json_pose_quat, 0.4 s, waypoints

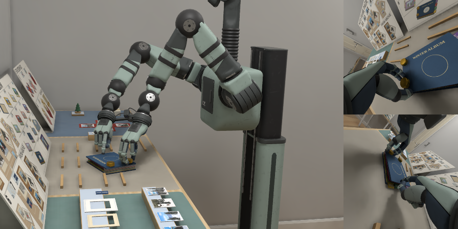R 521 74 16, 7 19 -98, 34 92 21, 0, tips 28 66 79, 24 93 102, 5 34 54, -8 31 49. L 455 237 36, 0 -1 -100, -63 -77 0, 33, tips 12 -16 105, 20 -62 105, 5 -62 106, -8 -34 55. Base. Camera 655 1667 469, -22 -96 -19, -97 22 3
{"right": {"position": [0.521, 0.074, 0.016], "rotation": [0.019, 0.175, 0.979, 0.102], "gripper": 0.000, "thumb": [0.028, 0.066, 0.079], "index": [0.024, 0.093, 0.102], "middle": [0.005, 0.034, 0.054], "ring": [-0.008, 0.031, 0.049]}, "left": {"position": [0.455, 0.237, 0.036], "rotation": [0.003, 0.942, -0.336, 0.004], "gripper": 0.033, "thumb": [0.012, -0.016, 0.105], "index": [0.020, -0.062, 0.105], "middle": [0.005, -0.062, 0.106], "ring": [-0.008, -0.034, 0.055]}, "base": [0.000, 0.000, 0.000]}

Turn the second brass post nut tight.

{"right": {"position": [0.520, 0.072, 0.008], "rotation": [0.018, 0.176, 0.980, 0.088], "thumb": [0.027, 0.067, 0.080], "index": [0.023, 0.086, 0.104]}, "left": {"position": [0.456, 0.236, 0.035], "rotation": [0.005, 0.999, -0.050, 0.002], "index": [0.020, -0.062, 0.106], "middle": [0.005, -0.062, 0.105]}}
